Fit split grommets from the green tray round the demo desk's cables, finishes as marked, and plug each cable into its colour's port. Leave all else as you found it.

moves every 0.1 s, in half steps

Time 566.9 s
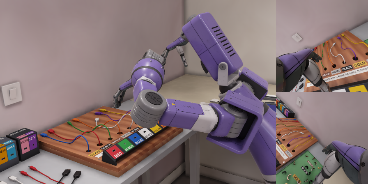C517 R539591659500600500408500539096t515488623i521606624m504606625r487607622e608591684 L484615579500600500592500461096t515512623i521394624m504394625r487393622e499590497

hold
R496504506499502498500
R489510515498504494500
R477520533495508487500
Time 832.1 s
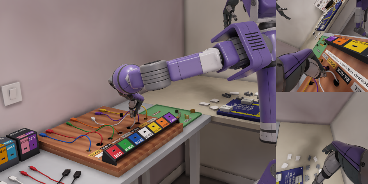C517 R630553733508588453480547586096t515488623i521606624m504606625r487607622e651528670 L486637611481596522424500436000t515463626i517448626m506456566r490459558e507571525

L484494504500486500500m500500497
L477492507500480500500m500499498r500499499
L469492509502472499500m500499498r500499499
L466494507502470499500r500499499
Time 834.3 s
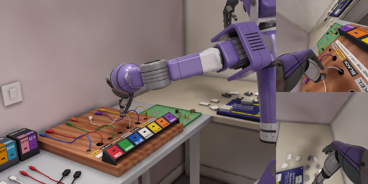C517 R630553733508588453480547586096t515488623i521606624m504606625r487607622e651528670 L474635613475596515450500414005t515467624i516439625m506457574r490460566e507570525

L503468497
L503466497
L502474499
L502484499
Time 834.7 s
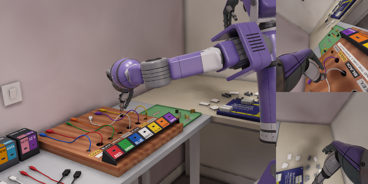C517 R630553733508588453480547586096t515488623i521606624m504606625r487607622e651528670 L475628612475596515450500414004t515467624i516439625m506457574r490460566e507568523

L500494500
hold
hold
hold
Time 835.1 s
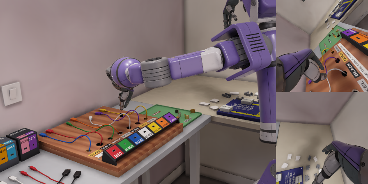C517 R630553733508588453480547586096t515488623i521606624m504606625r487607622e651528670 L475627612475596515450500414004t515467624i516439625m506457574r490460566e507568523

L500500504499490498500e498494501
L500500511498478496500
L498498522498460496500
L497502529498442494500
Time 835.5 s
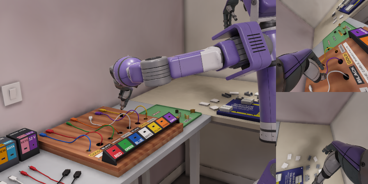C517 R630553733508588453480547586096t515488623i521606624m504606625r487607622e651527670 L475627615475596508470500404004t515467624i516439625m506457574r490460566e507567524

L497498536498432494500
L496498538499426492500
L496500536501422491500
L494500539503420492500e488510544
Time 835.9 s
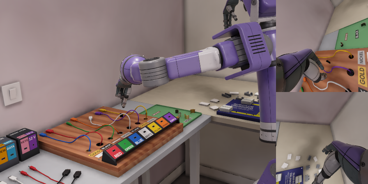C517 R630553733508588453480547586096t515488623i521606624m504606625r487607622e651528670 L474628624482598493532499405004t515467624i516439625m506457574r490460566e505569532

L493498540504420494500e488510555
L493498540504418494500e490514565
L494498537507420495500
L493500535507420495500
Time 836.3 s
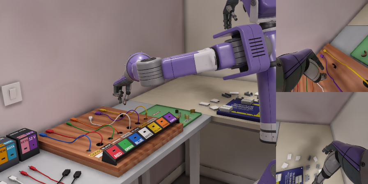C517 R630553733509588453480547586096t515488623i521606624m504606625r487607622e651528670 L473627631490599489574500433004t515467624i516439625m506457574r490460566e504572542

L494506533507418497500
L496508532508418499500
L497512529509422501500
L496516528508420503500e520516589
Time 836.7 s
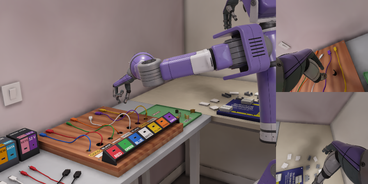C517 R630553733509588453480547586096t515488623i521606624m504606625r487607622e651528670 L472629638497600493599502487004t515467624i516439625m506457574r490460566e506577560

L498522522508420508500
L499526520506424510500
L501536513503428512500
L501538508502434514500
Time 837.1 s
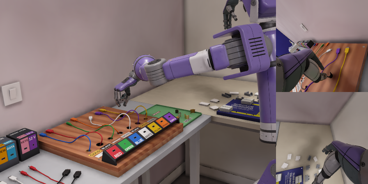C517 R630553733509588453480547586096t515488623i521606624m504606625r487607622e651528670 L472635641493600494590509542004t515467624i516439625m506457574r490460566e513581579

L502532504499452513500
L503522501499470509500
L502510499500486504500
L500504500
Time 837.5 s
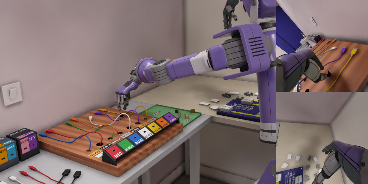C517 R630553733508588453480547586096t515488623i521606624m504606625r487607622e651528670 L472639642489599492579514559004t515467624i516439625m506457574r490460566e519584589

hold
L500500500500500500500
hold
L500504500
L500510500
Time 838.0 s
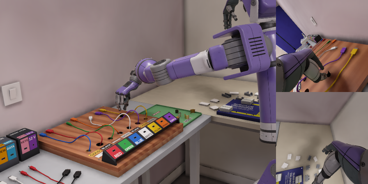C517 R630553733508588453480547586096t515488623i521606624m504606625r487607622e651528670 L472640642489599492579514559004t515467624i516439625m506457574r490460566e519584589

L500518500
L499524503
L499524503
L500520500
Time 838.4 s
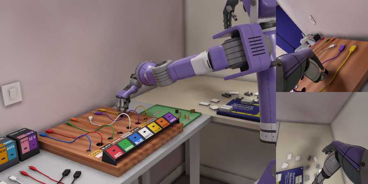C517 R630553733508588453480547586096t515488623i521606624m504606625r487607622e651528670 L472645642489599492579514559004t515467624i516439625m506457574r490460566e521586590

L500516500
L500510500
hold
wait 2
Lt500495500i500504500
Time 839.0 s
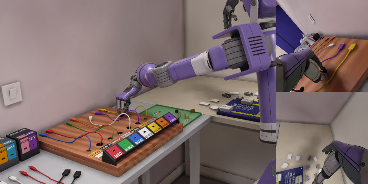C517 R630553733508588453480547586096t515488623i521606624m504606625r487607622e651528670 L472646642489599492579514559004t515467624i516439625m506457574r490460566e522587591

hold
Li501504500
Lt500496500i501505500
Lt499496500
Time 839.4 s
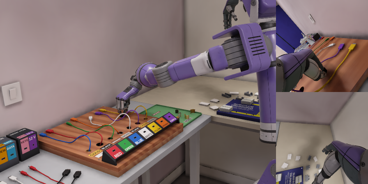C517 R630553733508588453480547586096t515488623i521606624m504606625r487607622e651528670 L472646642489599492579514559000t515462624i517444626m506457574r490460566e522587591

Lt500496500i500505500
Lt500498499i500503499
Lt501495498i501506498m500500497r500500498
Li501505497r500500497
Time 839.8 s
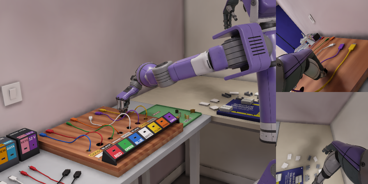C517 R630553733508588453480547586096t515488623i521606624m504606625r487607622e651528670 L472646642489599492579514559000t515462625i517448626m506456574r490460565e522587591

Lt501490497i501505498m500500497r500500497
Lt501489497m500500497r500500497
Lt501491498m500500497r500500497
hold
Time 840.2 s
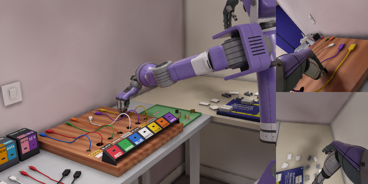C517 R630553733508588453480547586096t515488623i521606624m504606625r487607622e651528670 L472646642489599492579514559000t515459624i517446626m506456569r490460561e522587591

Lt501494499i501508498m500500497r500499498
hold
hold
L500500500
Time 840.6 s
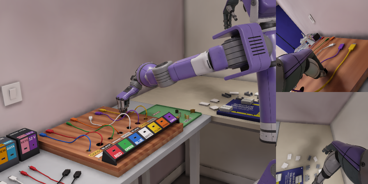C517 R630553733508588453480547586096t515488623i521606624m504606625r487607622e651528670 L472646642489599492579514559000t514461625i517448626m506456566r490459559e522587591

L500494500t502492497i501506498
L500484500
L500474500
L499456498502506495500e476474479
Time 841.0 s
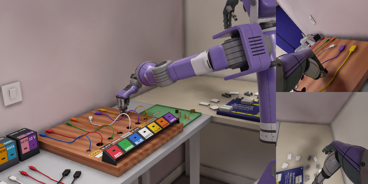C517 R630553733508588453480547586096t515488623i521606624m504606625r487607622e651528670 L472643642489599492579514559000t515462625i517449625m506456566r490459559e521586590

L498428494508520488500
L500420478509536485500
L508444451506552489500
L516468429502560495500
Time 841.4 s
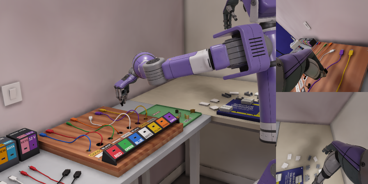C517 R630553733508588453480547586096t515488623i521606624m504606625r487607622e651528670 L473629637496600499592505538000t515462625i517449625m506456566r490459559e510580573

L524486410498568501500i500503499
L527496398499574507500e480468326
L529500393499574509500e498452323
L530502390501576508500
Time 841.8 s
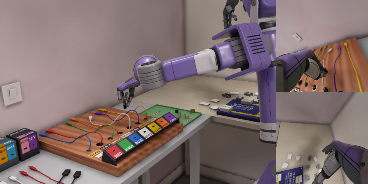C517 R630553733508588453480547586096t515488623i521606624m504606625r487607622e651528670 L478627616490600501599510486000t515461625i517449626m506456566r490459559e505573536

L529504402502570506500
L524500412502562506500
L517500437502544504500
L512500461503528501500
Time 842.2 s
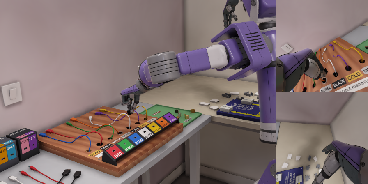C517 R630553733508588453480547586096t515488623i521606624m504606625r487607622e651528670 L483627598488599507582515445000t515461625i517449626m506456566r490459559e513560509

L504500483502514499500
Lt503491498
hold
hold
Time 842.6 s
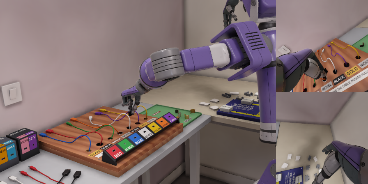C517 R630553733508588453480547586096t515488623i521606624m504606625r487607622e651528670 L484627596488599509579515440000t516461625i517448626m506456566r490459559e515558506

L500504504
L500508511501498502500
L498516520502496504500
L497524529504494505500
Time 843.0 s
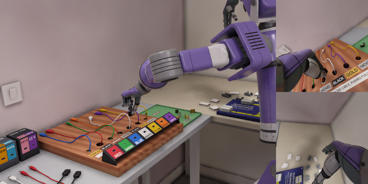C517 R630553733508588453480547586096t515488623i521606624m504606625r487607622e651528670 L483629598487599509580516442000t516461625i517448626m506456566r490459559e514560508

L499538529504494505500
L501548523502496506500t501491497
L498554512
L500556504500498500500
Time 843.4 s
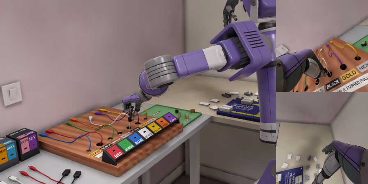C517 R630553733508588453480547586096t515488623i521606624m504606625r487607622e651528670 L483639603484598511581520444000t516461625i516448626m506456566r490459559e511566515

L495542504494498496500
L492528508487500495500
L495512509488500496500
L498504505492500497500
